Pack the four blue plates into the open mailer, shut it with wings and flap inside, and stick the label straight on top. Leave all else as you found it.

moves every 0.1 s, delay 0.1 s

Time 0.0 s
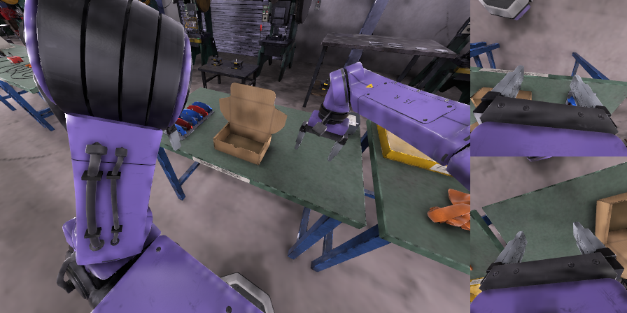C546 R562593344500600500414500551094e578539262 L436594357500600500414500551094e475511287 E531547

hold
R500498500 L500498500
R500494500e500494500 L500494500e500494500
R500487500e500487500 L500487500e500487500
R500480500e500479500 L500480500e500479500
R500474499e500475500 L500474499e500476499
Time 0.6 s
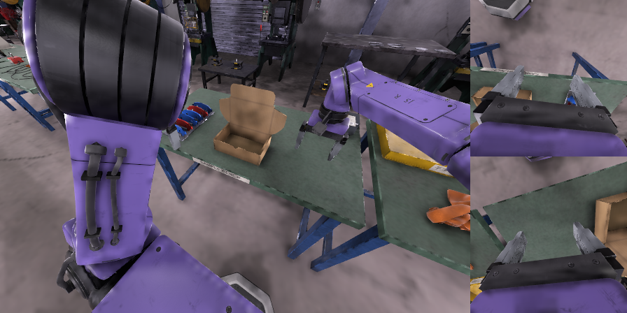C546 R561592344500600500414500551094e578538262 L436593357500600500414500551094e475510287 E531547

R500468499e498473500 L500469499e499474498
R500470500e499474500 L500470500e499475498
R500473500e499475500 L500473500e500475499
R500477500e500476500 L500476500e500475500
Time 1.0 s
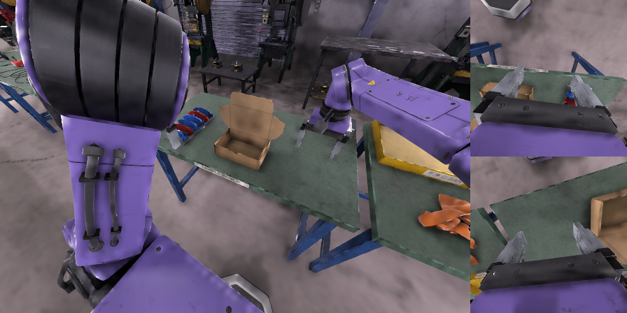C546 R562591344500600500414500551094e578538262 L436592357500600500414500551094e475511287 E531547

R500476500e500475500 L500476500e500475500
R500475500e500475500 L500475500e500475500
R500475500e500475500 L500475499e500475500
R500475500e500475500 L500475499e500475500
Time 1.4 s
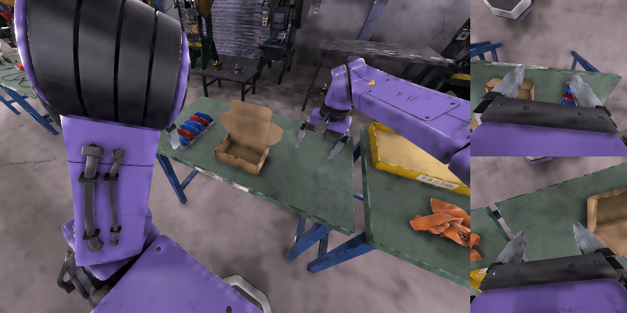C546 R562591344500600500414500551094e577538262 L436592357500600500414500551094e475511287 E531547

R500476500e501476500 L500476500e500475500
R500475500e500475500 L500475500e500475500
R500475500e500475500 L500475500e500475500
R500475500e500475500 L500475500e500475500
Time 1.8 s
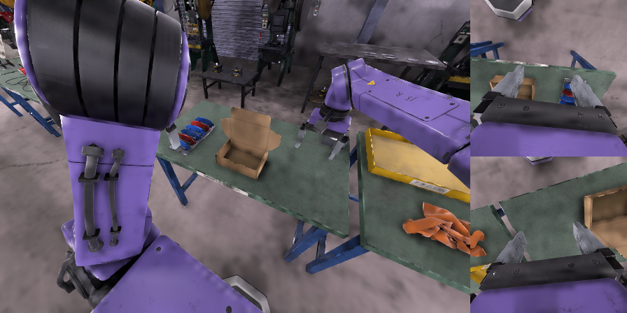C546 R562591344500600500414500551094e578538262 L436592357500600500414500551094e475511287 E531547

R500476499e501475500 L500476500e500475500
R500478499e501476500 L500478500e500476501
R500482500e502477500 L500482500e501477502
R500488500e502484500 L500488500e501483502
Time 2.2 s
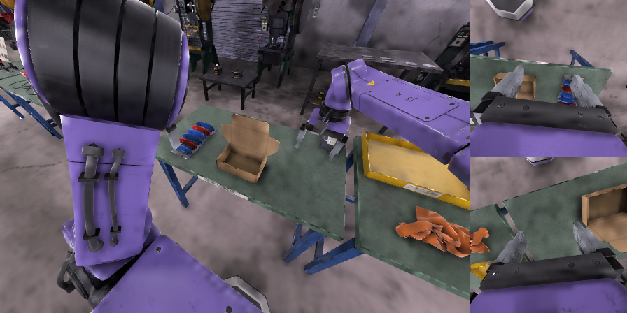C546 R562591344500600500414500551094e578537262 L436593357500600500414500551094e475510287 E531547

L500494500
hold
hold
hold
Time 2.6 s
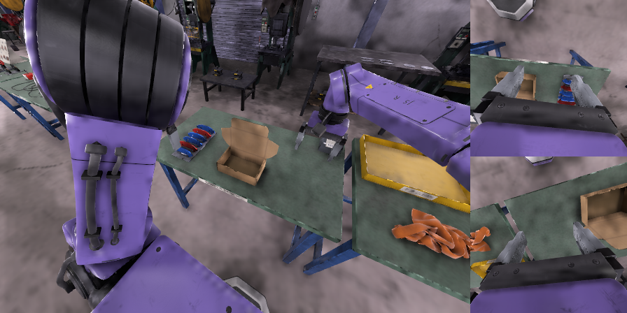C546 R562593344500600500414500551094e578539262 L436594357500600500414500551094e475511287 E531547

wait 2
B500500504
B500500512
B500500523
R498499501 L498500500 B500500534
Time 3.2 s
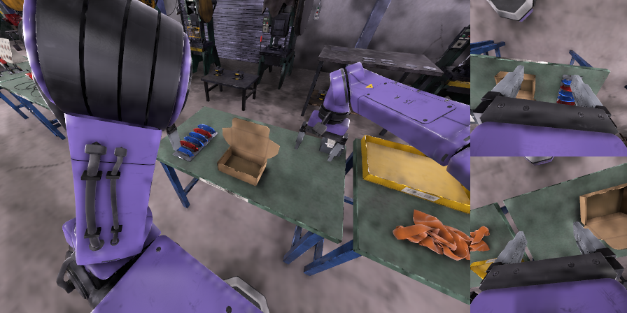C546 R561593344500600500414500551094e577539263 L436594357500600500414500551094e474511287 E531547

B500500544
B500500553
L498500499 B500500561
R499500500 B500500568
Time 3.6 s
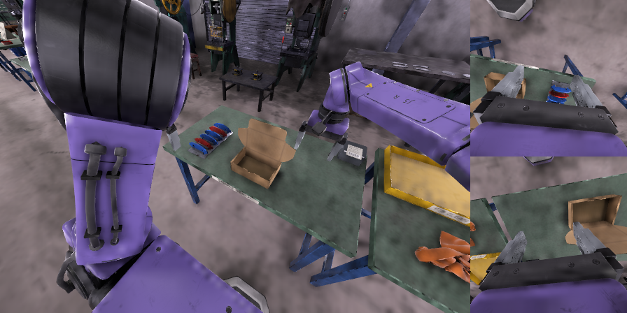C546 R561593344500600500414500551094e577539264 L436594357500600500414500551094e473511287 E531547

B500500573
B500500578
B500500581
B500500582
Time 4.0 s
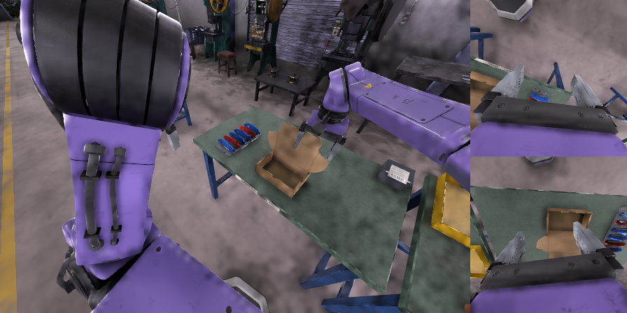C546 R561593345500600500414500551094e578539262 L435594356500600500414500551094e475511287 E531547

B500500582
B500500581
B500500579
B500500575
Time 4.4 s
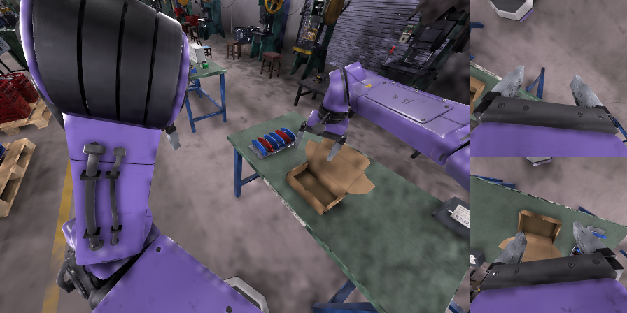C546 R561593344500600500414500551094e576539264 L435594356500600500414500551094e473511287 E531547

B500500569
B500500562
B500500555
B500500546
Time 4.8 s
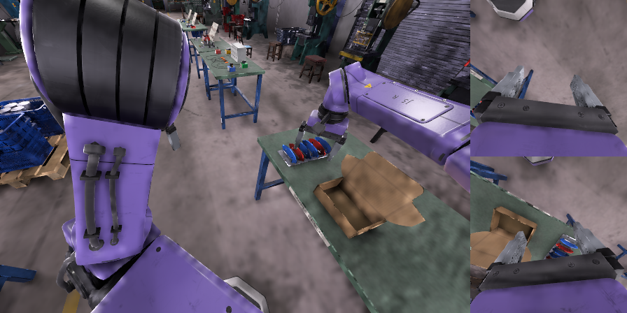C546 R561593344500600500414500551094e577539264 L436594356500600500414500551094e474511287 E531547

B500500536
R501500499 B500500526
R502500499 L502499500 B500500516
L503499500 B501500506
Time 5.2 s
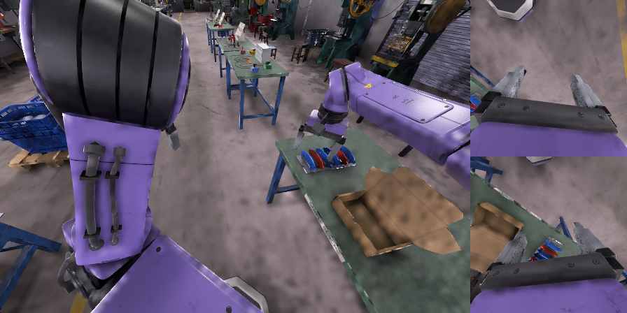C546 R561593344500600500414500551094e578539262 L436594356500600500414500551094e475511287 E531547

R502499499 B508500501
R502500499 L502500500 B518500499
B530500499
B541500500
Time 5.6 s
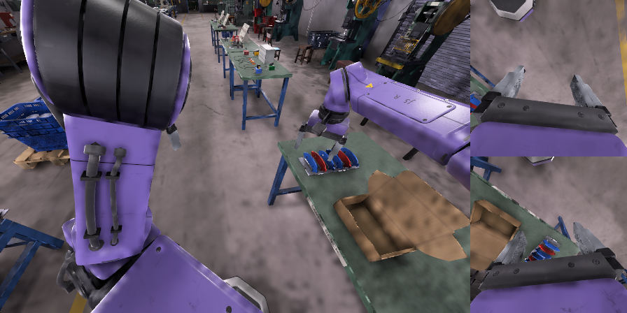C546 R562592345500600501414500551094e579539263 L436593357500600501414500551094e476511289 E531547

B551500500
B558500500
B564500500
B567500500
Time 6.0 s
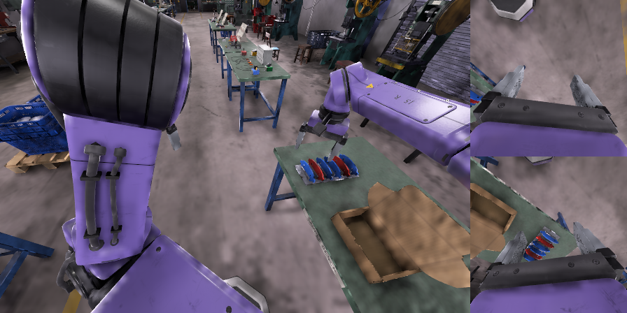C546 R562593344500600500414500551094e580539265 L436594357500600500414500551094e477511290 E531547

B568500500
B567500500
B564500501
B559500501
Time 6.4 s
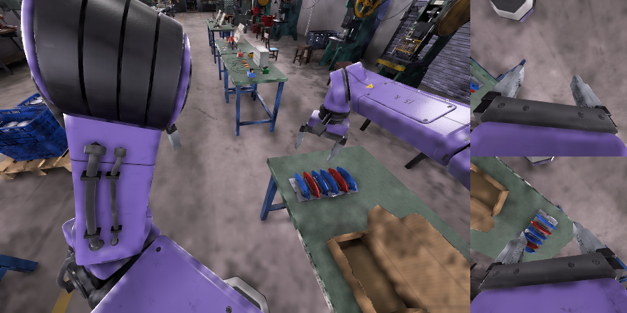C546 R562593344500600500414500551094e578539262 L436594357500600500414500551094e475511287 E531547

B551500500
B542500500
B532500500
B520500500
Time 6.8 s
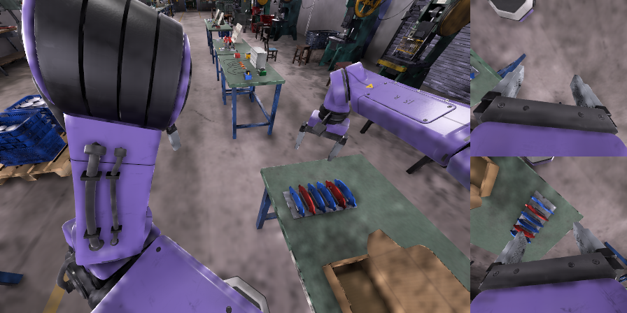C546 R561593344500600500414500551094e578539262 L436594356500600500414500551094e475511288 E531546

B508500499
B501500495
B500500485
B500500473
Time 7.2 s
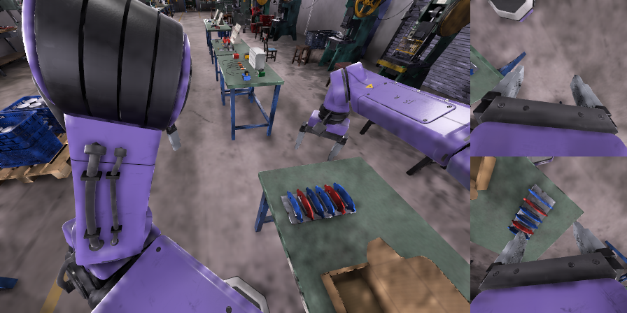C546 R561593344500600500414500551094e578539261 L436594356500600500414500551094e475511287 E531546

R503501501 L503500502 B500500462
B500500452
R503500500 B500500443
R501499498 L501499498 B500500436
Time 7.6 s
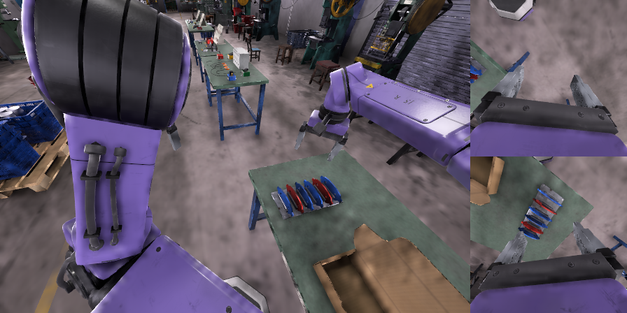C546 R562593344500600500414500551094e579539259 L436594357500600500414500551094e476511287 E531547

B500500430
L501499499 B500500425
R501500500 B500500421
B500500418
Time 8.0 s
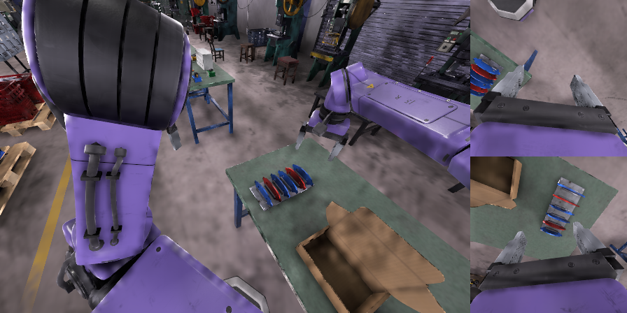C546 R562593344500600500414500551094e579539262 L436594357500600500414500551094e475511288 E531547

R501500499 B500500418
B500500419
B500500422
B500500426
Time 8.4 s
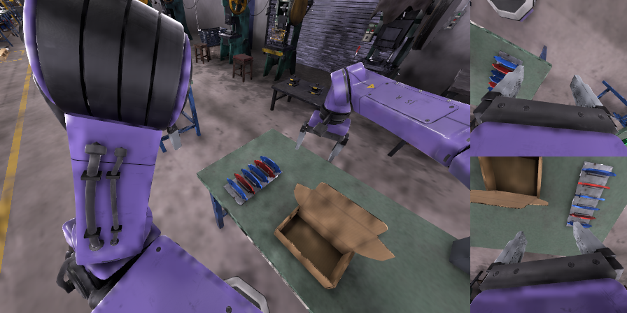C546 R562593344500600500414500551094e580539259 L436594357500600500414500551094e477511288 E531547

B500500432
B500500440
B500500448
R499500500 L499500499 B500500457
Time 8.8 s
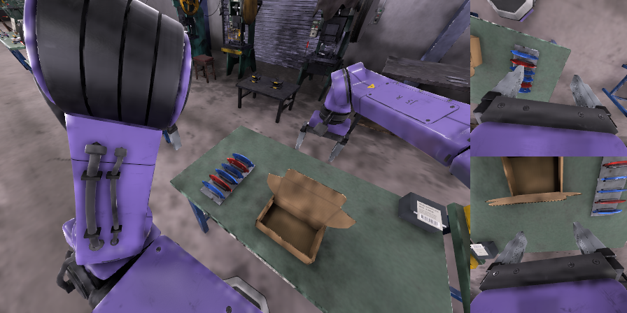C546 R562593344500600500414500551094e579539260 L436594357500600500414500551094e476511288 E531547

R498499500 B500500467
L498500499 B500500478
R498500501 B500500489
R498500501 L497500500
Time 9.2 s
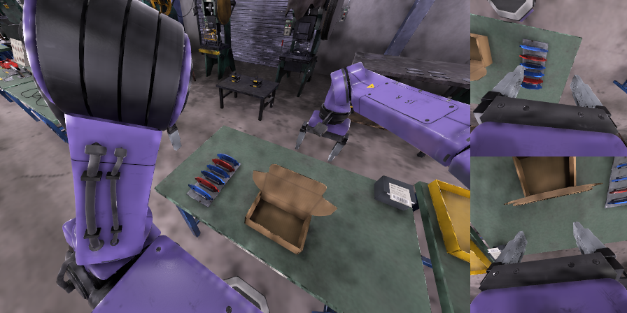C546 R562593344500600500414500551094e578539262 L436594357500600500414500551094e475511287 E531547

hold
L499500500
hold
hold
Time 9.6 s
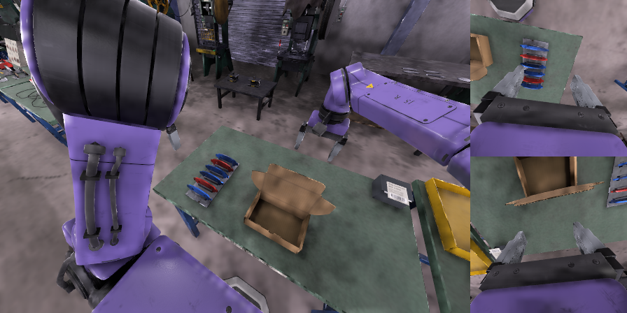C546 R562593344500600500414500551094e578539262 L436594357500600500414500551094e475511287 E531547

E496500
E476503
E445506
E414510
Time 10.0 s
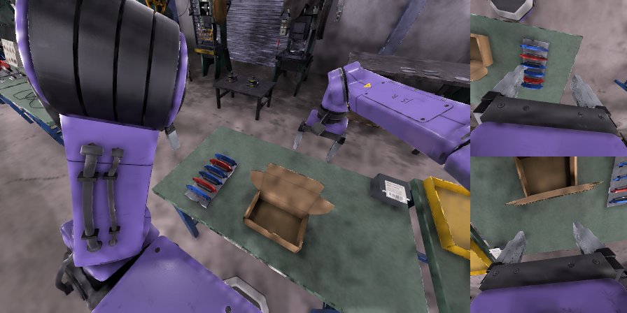C547 R556593347500600500412500547094e577539266 L430594354500600500412500547094e472511286 E529547

E397512
E402511
E428508
hold
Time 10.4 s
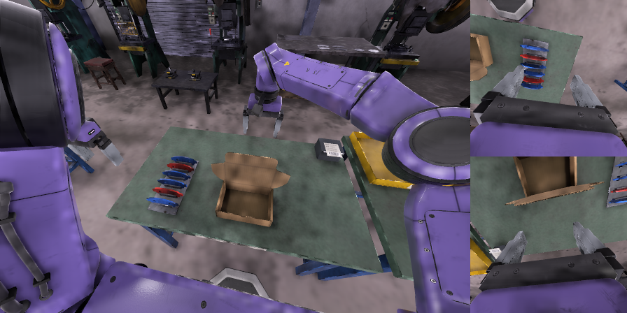C549 R512592361500600500401500514094e560538291 L392593323500600500401500514094e455510274 E508549

hold
hold
hold
hold
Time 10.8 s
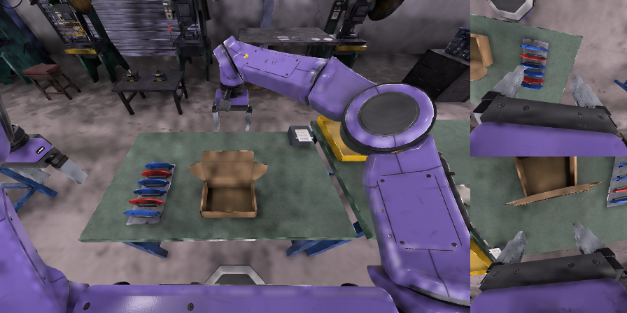C550 R494592362500600500400500500094e551538300 L380593307500600500400500500094e449510268 E500550

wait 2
L500501500499501500500
L501506502497504500500
L503514505493509499500e491502508
L507525509489516498500e483504513
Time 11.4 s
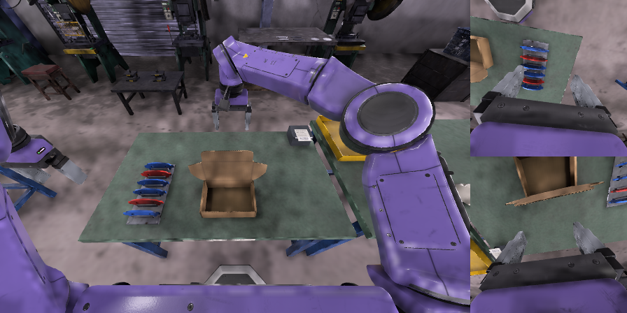C550 R494591362500600500400500499094e551538300 L380594308500600498400500502094e449510269 E500550

L510534513485523497500e476507518
L513543517482529495500e471511524
L516550522482535494500e465516528
L520554527483540492500e460520529
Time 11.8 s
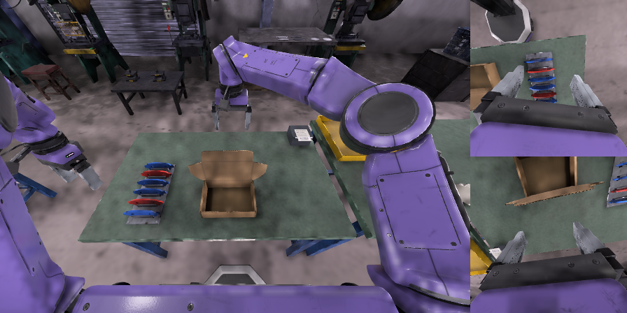C550 R494591362500600500400500500094e551538300 L385609314501597475408510537094e438514278 E500550

L524557533487543491500e457525529
L528556539491544489500e455530527
L531554544497543487500e454534524
L531548550502540487500e453537520
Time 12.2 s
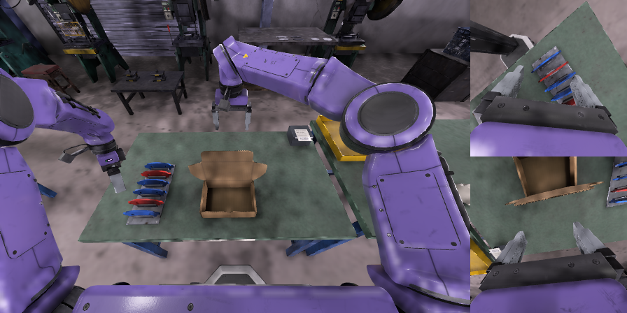C550 R494592362500600500400500499094e551538300 L394630327496592462442529576094e422525288 E500550

L528540554508536487500e453538514
L521530557512531488500e455539509
L512521556516525490500e458538504
L501512553517519492500e462535500
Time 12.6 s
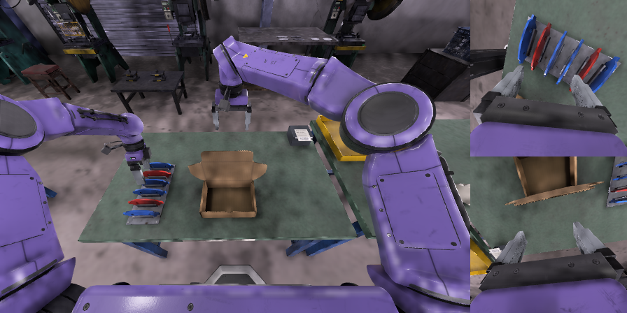C550 R494592362500600500400500499094e551538300 L402641344496596472479527594094e409536292 E500550

L492506548517513494500e466531496
L484501541516508496500e471527495
L481499533514505498500e476522493
L481497524511503500500e482516493
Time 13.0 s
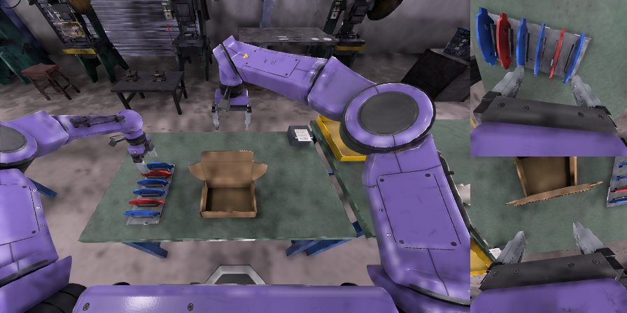C550 R494592362500600500400500499094e551538300 L398644362500600493497507600094e395550291 E500550

L486497515507501500500e488511495
L493498508504500500500
L498499503502500500500
hold
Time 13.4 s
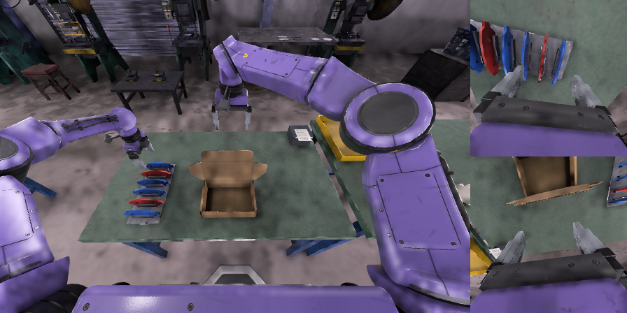C550 R494591362500600500400500499094e551538300 L394643367500600499498501600094e392553290 E500550

hold
hold
R499501500500500501496 L500501500500500500481
R497509501501499503500 L501505504
R494519504503499507490 L503511509500500500460
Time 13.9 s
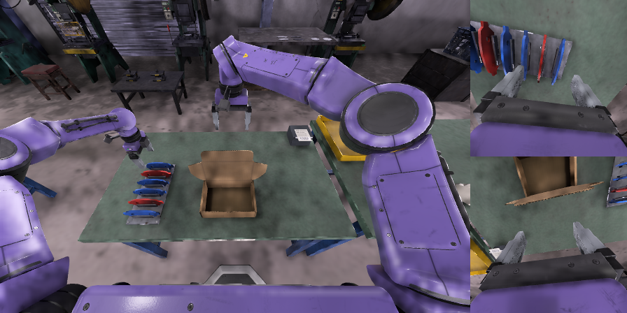C550 R494592362499600500400499499090e552538300 L394643367500600500498500600079e392553291 E500550

R488532510507498514500 L505517513500500500474
R483538517512498520492 L506521516500500500476
R480531523517500525500 L506520515
R479516527520502526494 L505517513
